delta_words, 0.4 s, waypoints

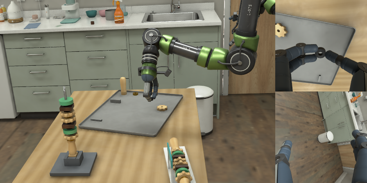R 458 435 1961, -45 54 71, 19 -72 67, 126, tips 0 -75 146, 12 74 147, -12 74 147. L 18 570 1413, 0 100 1, -27 1 -96, 14, tips 0 16 129, 12 -14 130, -12 -15 131. Base. Camera 675, -2 35 94, 100 6 0

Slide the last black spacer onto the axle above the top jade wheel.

R right 0t500500500i500500500m500500500 L left 97 up 101 near 107 ccw 5 close 4t500498499i500501500m500502499 B500500500
